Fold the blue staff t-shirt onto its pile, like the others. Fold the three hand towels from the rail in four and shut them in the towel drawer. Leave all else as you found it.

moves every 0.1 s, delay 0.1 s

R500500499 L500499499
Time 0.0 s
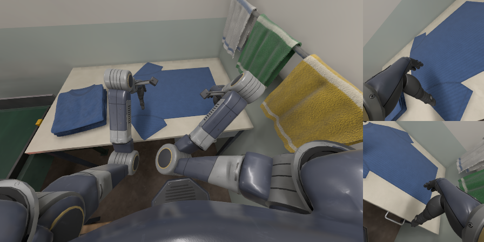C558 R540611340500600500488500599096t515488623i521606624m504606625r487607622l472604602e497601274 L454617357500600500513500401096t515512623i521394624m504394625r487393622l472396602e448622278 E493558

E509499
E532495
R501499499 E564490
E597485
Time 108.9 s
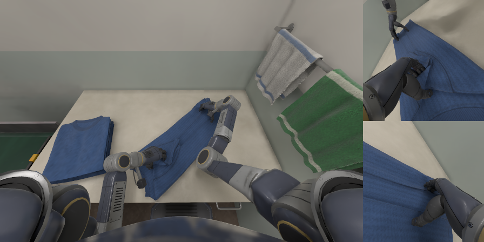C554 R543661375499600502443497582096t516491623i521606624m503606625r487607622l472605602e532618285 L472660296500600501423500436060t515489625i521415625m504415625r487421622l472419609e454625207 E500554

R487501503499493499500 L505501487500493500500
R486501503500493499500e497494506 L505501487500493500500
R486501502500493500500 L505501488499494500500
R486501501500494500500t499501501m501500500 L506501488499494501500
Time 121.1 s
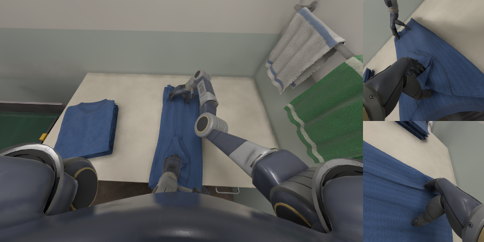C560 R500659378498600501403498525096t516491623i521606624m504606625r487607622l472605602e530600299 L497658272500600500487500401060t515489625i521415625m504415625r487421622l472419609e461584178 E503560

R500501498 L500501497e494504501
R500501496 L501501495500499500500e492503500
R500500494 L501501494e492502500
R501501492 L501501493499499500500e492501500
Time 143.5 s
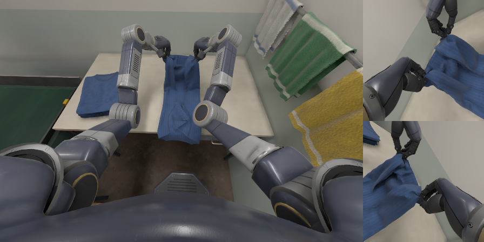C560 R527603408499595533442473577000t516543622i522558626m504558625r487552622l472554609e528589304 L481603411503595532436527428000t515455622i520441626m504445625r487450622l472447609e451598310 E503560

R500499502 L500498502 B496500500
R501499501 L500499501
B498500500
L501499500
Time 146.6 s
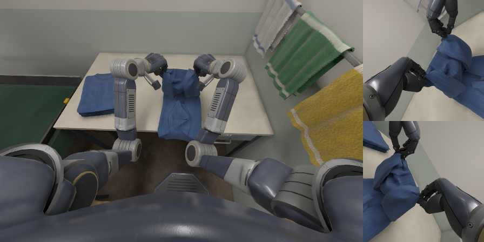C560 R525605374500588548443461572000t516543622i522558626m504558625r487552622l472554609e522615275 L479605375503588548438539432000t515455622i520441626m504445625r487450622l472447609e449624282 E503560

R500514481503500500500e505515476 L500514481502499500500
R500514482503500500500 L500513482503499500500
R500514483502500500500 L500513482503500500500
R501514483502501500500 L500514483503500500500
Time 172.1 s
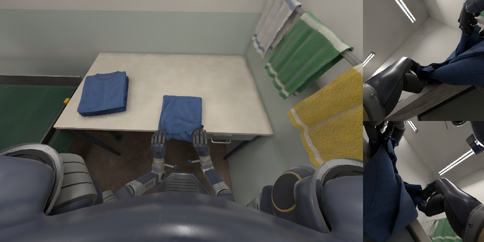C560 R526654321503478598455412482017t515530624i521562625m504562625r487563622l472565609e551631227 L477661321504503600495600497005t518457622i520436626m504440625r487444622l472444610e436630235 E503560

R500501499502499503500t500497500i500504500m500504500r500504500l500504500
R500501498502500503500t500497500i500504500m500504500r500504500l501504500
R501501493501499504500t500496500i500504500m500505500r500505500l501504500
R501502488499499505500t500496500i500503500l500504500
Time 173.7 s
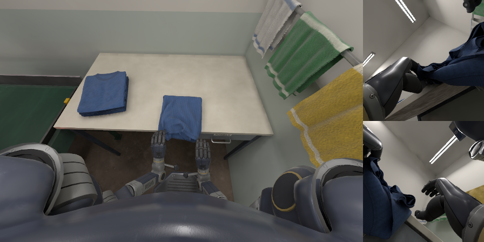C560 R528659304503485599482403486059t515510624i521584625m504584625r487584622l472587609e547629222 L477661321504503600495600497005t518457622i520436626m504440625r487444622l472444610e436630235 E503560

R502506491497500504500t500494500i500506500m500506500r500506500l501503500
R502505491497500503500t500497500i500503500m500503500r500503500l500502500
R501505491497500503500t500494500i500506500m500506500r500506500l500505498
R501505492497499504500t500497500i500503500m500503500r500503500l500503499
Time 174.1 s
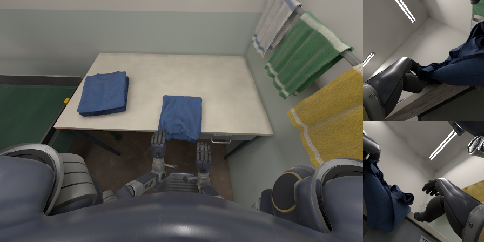C560 R528662301503490599487401491070t515504624i521590625m504590625r487590622l472591609e546628219 L477661321504503600495600497005t518457622i520436626m504440625r487444622l472444610e436630235 E503560

R502504494498499503500t500494500i500505500m500506500r500506500l500505498
R502503497498500502500t500496500m500503500r500503500
R501503499498500502500t500494500i500506500m500505500r500505500l500506498
R501503499498500501500i500504500
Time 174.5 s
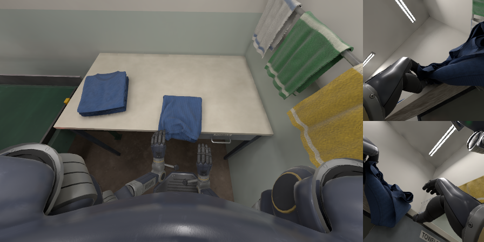C560 R529664299503494600491401494082t515498624i521596625m504595625r487596622l472596607e546628218 L477661321504503600495600497005t518457622i520436626m504440625r487444622l472444610e436630235 E503560

R501503498498500501500t500495500i500505500m500506500r500506500l500504498
R501503498498500502500l500503499
R502503498497500502500t500495500i500504500m500505500r501505500l500504498
R501503498497500501500i500503500m500504500r501504500
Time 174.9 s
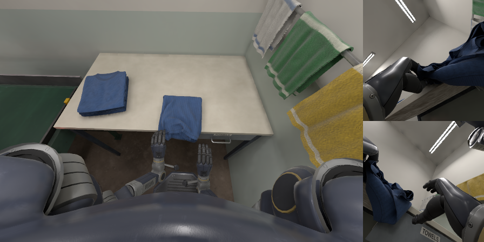C560 R530666299503497600493400498095t515492624i521602625m504601626r487602622l472601604e545627217 L477661321504503600495600497005t518457622i520436626m504440625r487444622l472444610e436630235 E503560

R501502498498500501500t500496499i500504499m500505500r500505500l500504498
R501502499498500501500
hold
hold
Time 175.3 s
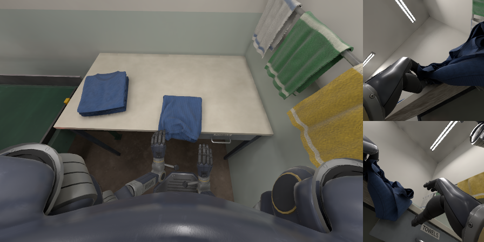C560 R530667298503500600495400501096t515488623i522606624m504606626r487607622l472605602e545627216 L477661321504503600495600497005t518457622i520436626m504440625r487444622l472444610e436630235 E503560

hold
Rt500499500i500501500
Rt501494498i500507497m500503498r500501499
Rt500487494i499515492m500511494r500507496l499503498
Rt501481488i499520487m500517489r500511493l499507495
Rt500483487i500518486m500516488r500519487l498515488
Rt501489490r501513490l498516485
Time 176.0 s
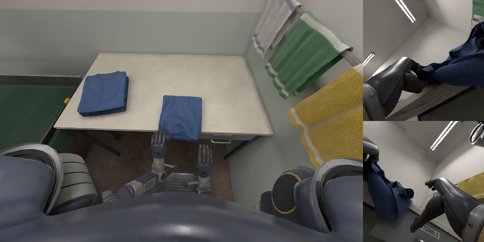C560 R530667298503500600494400501096t515471614i521622616m504620617r487616616l471610598e545627216 L477661321504503600495600497005t518457622i520436626m504440625r487444622l472444610e436630235 E503560

Rt499495494i500506494m500508493
Rt497498497r500506495l499506493
Rt499499499i500501499
R500500500
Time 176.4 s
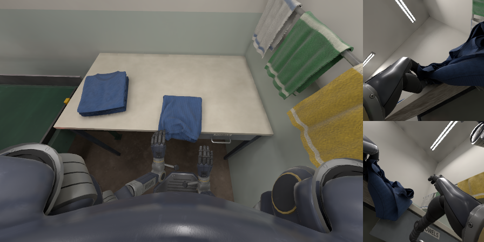C560 R530667298503500600494400501096t514464606i521630607m503630608r488629606l469624585e545627216 L477661321504503600495600497005t518457622i520436626m504440625r487444622l472444610e436630235 E503560

R500501502
R499501505499500501500
R498501510
R497502514498500501500
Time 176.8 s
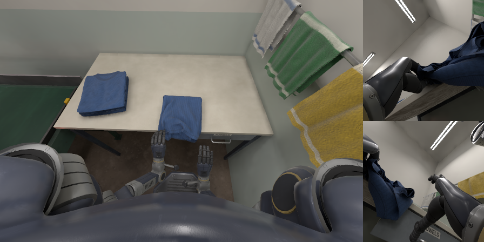C560 R529667300503501600495400501096t515464607i521630607m503630608r488631605l469625584e545627218 L477661321504503600495600497005t518457622i520436626m504440625r487444622l472444610e436630235 E503560

R497503517497500500500
R496502517497500500500
R496501518497500501500
R497501519
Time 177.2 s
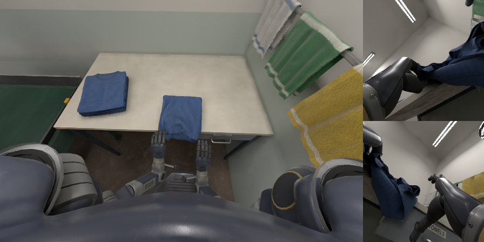C560 R528669308503505600496400506096t515464607i521630607m503630608r488631605l469625584e545628221 L477661321504503600495600497005t518457622i520436626m504440625r487444622l472444610e436630235 E503560

R497501518499500500500
R497500518
R497500519
R497500518
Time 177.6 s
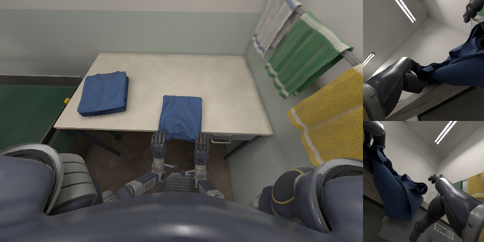C560 R526669316503507600496400507096t515464607i521630607m503630608r488631605l469625584e547630227 L477661321504503600495600497005t518457622i520436626m504440625r487444622l472444610e436630235 E503560

R498500516
R499500513
R499500508
R499500504
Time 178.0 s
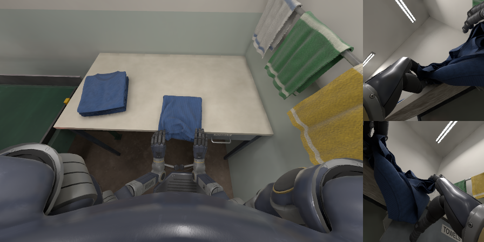C560 R525669323503507600496400507096t515464607i521630607m503630608r488631605l469625584e548631232 L477662321504503600495600497005t518457622i520436626m504440625r487444622l472444610e436630235 E503560

hold
hold
hold
hold
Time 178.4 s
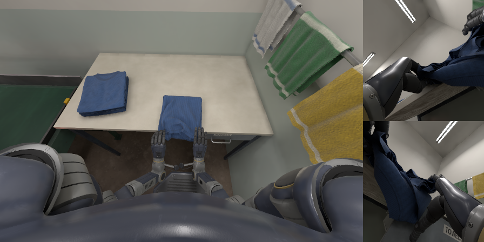C560 R525669324503507600496400507096t515464607i521630607m503630608r488631605l469625584e548632232 L477662321504503600495600497005t518457622i520436626m504440625r487444622l472444610e436630235 E503560

hold
R501499500500495501500
R502499501500490501500
R503499501501488501500
R503499501501488501500
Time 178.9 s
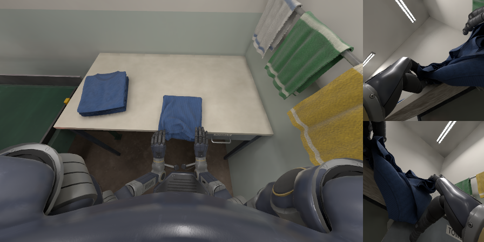C560 R525669324491506599497400506096t515464607i521630607m503630608r488631605l469625584e552632232 L477661321504503600495600497005t518457622i520436626m504440625r487444622l472444610e436630235 E503560

R502499501501488501500
R502499501501488501500
R503499501501488502500
R503499502500488502500
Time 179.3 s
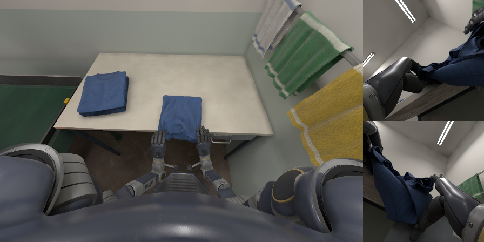C560 R526669325475505597497400504096t515464607i521630607m504630608r488631605l469625584e553632233 L477662321504503600495600497005t518457622i520436626m504440625r487444622l472444610e436630235 E503560

R502499502500488501500
R502499501501488501500t500503502i500497502m500497502r500497502l501498502
R502498500m500499500
R501497498500498500500t500502502i500496503m500497502r500496503l501498503
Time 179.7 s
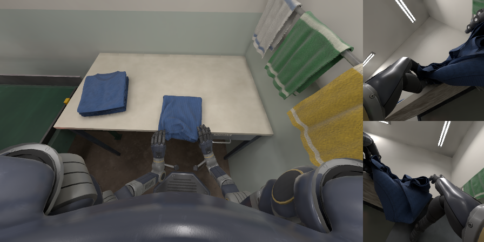C560 R526668325458504591499400503096t515466608i521628609m504629609r488629606l470623586e556632237 L477662321504503600495600497005t518457622i520436626m504440625r487444622l472444610e436630235 E503560

R500497497t500503504i500496503m500496504r500496503l501498502
R500497497t500503502i500498501m500499501r500496504l501497504
R501496497t500500501i500498502m500499502r500497502l500499501
R502496497t500503502i500497503m500496504r500495504l501497503
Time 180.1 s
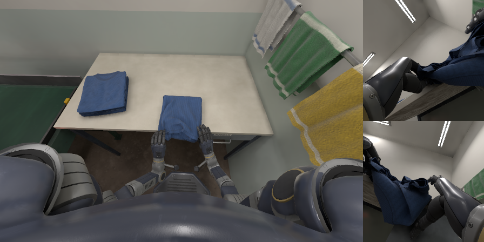C560 R526667325458504590498400504096t515468611i521624611m504627611r488624610l471621589e553632234 L477662321504503600495600497005t518457622i520436626m504440625r487444622l472444610e436630235 E503560

R501497497t500503503r500495504l501495505
R500497497t500507505i500495504m500495504r500496504l501495505
R500496497t500503502i500495504m500494504r500496503
R501496497t500504503i500495504m500495504r500494504l500496503
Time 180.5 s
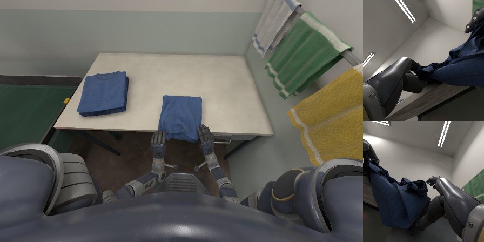C560 R526665324458504590499400504096t515474615i521619616m504620617r488619615l472614595e550632232 L477662321504503600495600497005t518457622i520436626m504440625r487444622l472444610e436630235 E503560

R501497497t500507504i500494504m500495504
R501497497t500505503i500493504m500495504r500494503l500496503
R501496497t501502501i500494504m500494504
R500496497t501505502i500494503m500493503r500495503l500495504
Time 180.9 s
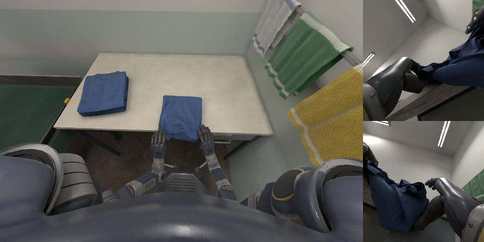C560 R527664323458504591499400504096t515480619i521612621m504613622r488612619l472609599e548631230 L477662321504503600495600497005t518457622i520436626m504440625r487444622l472444610e436630235 E503560

Rt500502501i500495502m500494502
R500498498t500505503i500494502m500494502r500495502l500495503
R500498498t500504502
R500498498t500505503m500496501r500495500l500497502
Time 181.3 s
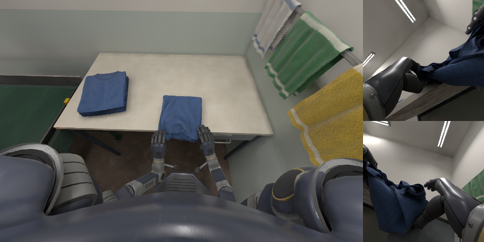C560 R527663322458504591498400504096t515485622i521605624m504606625r488606621l472603603e547631229 L477662321504503600495600497005t518457622i520436626m504440625r487444622l472444610e436630235 E503560

R500498498t500505502i500499501m500496500l500499501
Rt500504502i500495501m500495500r500495500
R500499498t500504501i500497501m500496500l500498501
R500498498t500507501i500495500m500495500r500495500l500497502
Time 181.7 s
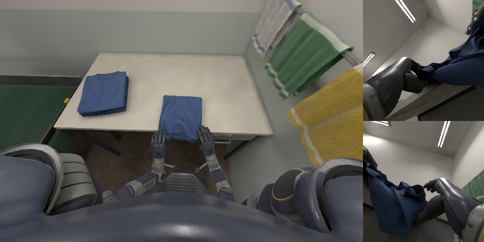C560 R527663321458504591499400504096t515490624i521601625m504600625r488600621l472602604e546631228 L477661321504503600495600497005t518457622i520436626m504440625r487444622l472444610e436630235 E503560

R499498498t500506502i500495501r500493500l500493504
R499498498t500513503i500491501m500495500r499493500
Rt500502500i501496500m500496500r499497500l500497501
R500499498t500503499m500495500r500497500l500499501
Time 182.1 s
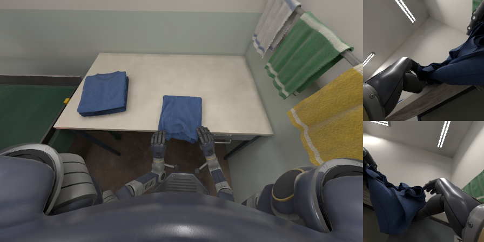C560 R526662321458504591499400504078t515500626i521592626m504595625r487593621l472595607e545630228 L477661321504503600495600497005t518457622i520436626m504440625r487444622l472444610e436630235 E503560

R500498498t500503498i500499499m500496500l500498501
Rt500499500m500498500r500495500l500495502
R500498498t500510501i500491500m500494500r500493500l500492502
Rt500504499i500495500m500495500r500495500l500495501
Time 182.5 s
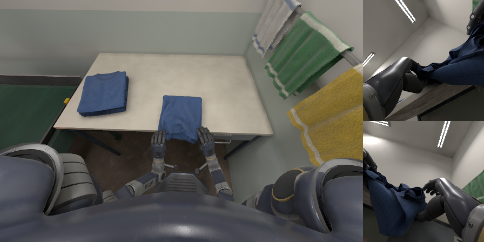C560 R526662320458504591498400504073t515502626i521589625m504590625r487588621l472589609e544630227 L477661321504503600495600497005t518457622i520436626m504440625r487444622l472444610e436630235 E503560

R500498498t500506499i500495500m500495500
Rt500496499i500497500m500498500r500495500l500496500
R500498498t500509500i500490500m500494500r500492500l500492500
Rt500504500i500495500m500495500r500495500l500496500
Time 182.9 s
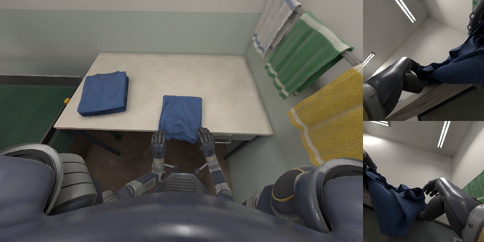C560 R526661320458504591498400504061t515507625i521582625m504584625r488581621l472582609e544630226 L477661321504503600495600497005t518457622i520436626m504440625r487444622l472444610e436630235 E503560

R499498498m500495500r500499500
Rt500503500m500498500
Ri500497500m500496500r500498500l500498500
Rt500504500
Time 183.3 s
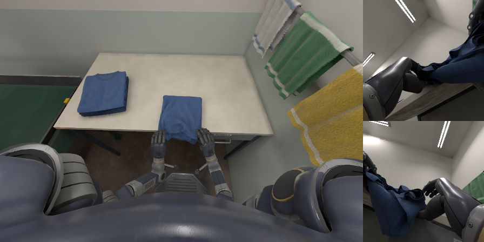C560 R526661320458504590499400504051t515513625i521579625m504579625r488579621l472581609e543630226 L477661321504503600495600497005t518457622i520436626m504440625r487444622l472444610e436630235 E503560

R500500499i500498500m500499500r500495500l500495500
Rt500511498i500495499m500497499r500494500l500494500
Rt500503500i500497500m500497500r500497500l500498500
Rt500504500i500497500m500498500r500496500l500496500e497500502
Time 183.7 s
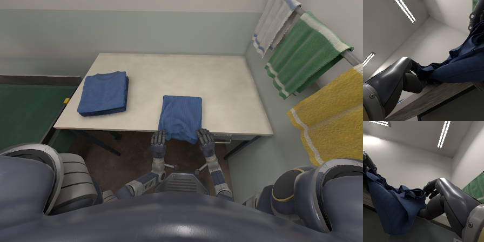C560 R526661320458504591499400504039t515520624i521574625m504575625r488573621l472575609e543630226 L477661321504503600495600497005t518457622i520436626m504440625r487444622l472444610e436630235 E503560

R500500498t501512498i500493499m500496500r500496500l500496500
Rt500505499i500498500m500499500
Rt499497500i500502500r500503500l501503500
Rt499495501i500502500r500501500l501501500
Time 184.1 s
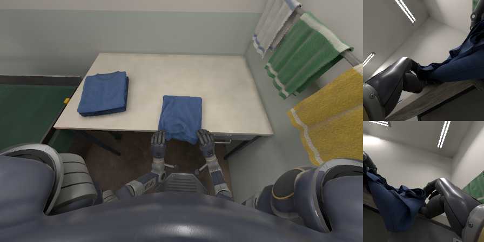C560 R526661319458504591499400504033t515525623i521571625m504573625r488571621l472573609e542629226 L477662321504503600495600497005t518457622i520436626m504440625r487444622l472444610e436630235 E503560

Rt500503500i500498500m500499500r500497500l500496500
Rt501511498i500494499m500497499r500495500l500495500
Rt500502500i500501500m500499500r500498500l500498500
Rt500508499i500497500m500497500r500498500l500499500
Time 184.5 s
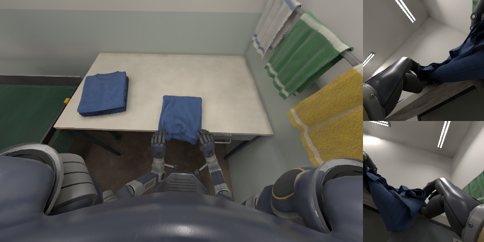C560 R526661319458504591499400504026t516529623i521568624m504571624r488568621l472570609e542629226 L477662321504503600495600497005t518457622i520436626m504440625r487444622l472444610e436630235 E503560

Rt501516495i500492498m500495499l500499500
R500500499t502525491i500486497m500492498r500498500l500498500
R500500498t502520492i500488497m500492498r500497500l500497500
Rt502512496r500496500l500496500
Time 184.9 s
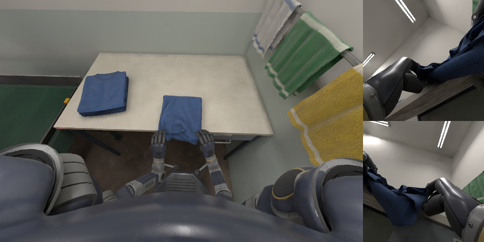C560 R526661319458504591499400504005t516543619i521562624m504564623r488566621l472568609e542629226 L477662321504503600495600497005t518457622i520436626m504440625r487444622l472444610e436630235 E503560

Rt501508497i499492498m500496500r500496500l500496500
Rt501510496i499491497m500496499r500497500l500497500
R500500499i499490497m500495499r500497500l500497500
R499500499t502513495i500489497
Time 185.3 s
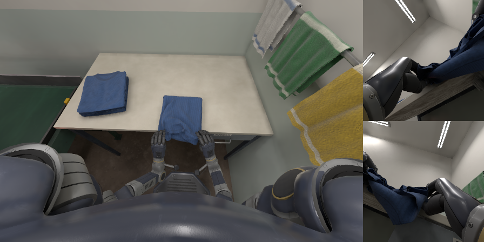C560 R526661319458504591499400504004t516543620i521562624m504562624r488561621l472563609e542629226 L477662321504503600495600497005t518457622i520436626m504440625r487444622l472444610e436630235 E503560

Rt502515494i500488497m500495499
R500500498t502516493i499487496m500494498r500499500l500499500
Rt502517493i499486496r500498500l500498500
Rt502517492i499485495m501493498r500498500
